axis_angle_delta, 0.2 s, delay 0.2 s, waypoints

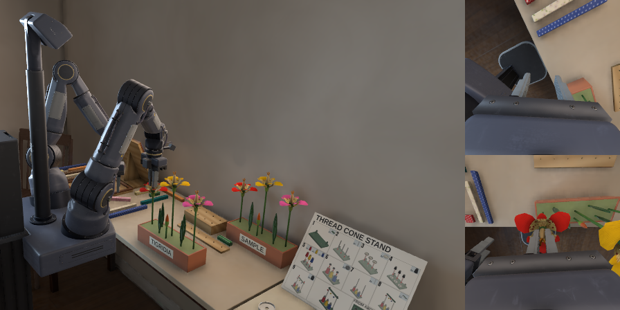R 389 -69 255, 0 1 -100, 8 -100 -1, 11. L 302 119 182, 0 0 -100, 86 -50 -1, 50. Base. Camera -552 -1445 925, 68 67 -30, 72 -69 8

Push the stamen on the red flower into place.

right position: 0.3 0.0 -0.2; rotation: -0.86 -0.38 0.33 0.9; gripper: 2.2
left position: 0.1 0.0 -0.1
base: 0.0 0.1 0.0
